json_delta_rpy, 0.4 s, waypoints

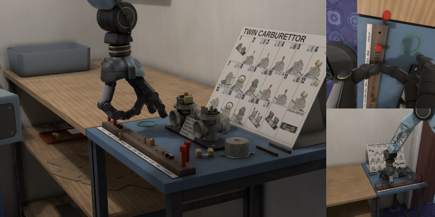R 632 258 849, 5 0 -100, 99 -11 5, 0, tips 0 -12 157, 30 102 173, 0 7 160, -30 102 173. Base. Camera -172 -953 1232, 59 77 -24, 79 -62 -3

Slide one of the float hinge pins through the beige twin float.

{"arm": {"position": {"x": 38.9, "y": -16.7, "z": 58.0}, "rotation": {"roll": -1.7, "pitch": -17.8, "yaw": -1.0}, "thumb": {"thumb_x": 0.0, "thumb_y": 2.7, "thumb_z": -1.6}, "index": {"index_x": 0.0, "index_y": -2.0, "index_z": 0.8}, "middle": {"middle_x": 0.0, "middle_y": -6.0, "middle_z": -3.0}, "ring": {"ring_x": 0.0, "ring_y": -1.7, "ring_z": 0.6}}, "base": {"forward": -0.1, "left": 0.0, "turn_left": 0.0}}
